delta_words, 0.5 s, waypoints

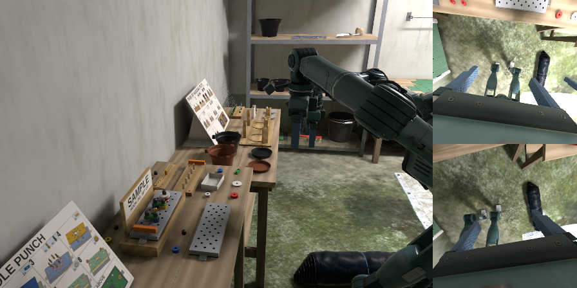R 346 519 1222, 1 100 0, 15 0 99, 110. L 218 372 899, 0 100 0, 31 0 95, 110. Base. Camera 781, -1 40 92, 100 2 0

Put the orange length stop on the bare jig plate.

R left 1 down 1 away 1 tipaway 0 L left 1 down 1 away 1 tipaway 0 B597489515
